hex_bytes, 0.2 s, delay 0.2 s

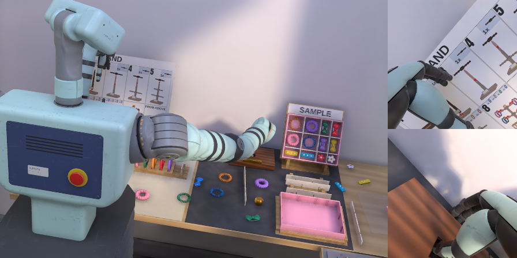R 320 1053 1538, 1 100 8, 11 -8 99, 38, tips 13 12 105, 18 62 105, 3 63 105. L -249 762 1522, 0 100 0, -14 0 -99, 81, tips 13 10 103, 18 -89 104, 3 -90 105. Base. Camera 1801, 5 53 84, 100 -9 0

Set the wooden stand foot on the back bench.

7FE814723800800800B6A8008008008008008008008008008057FA803800800800000800800800800800800800800800800800800
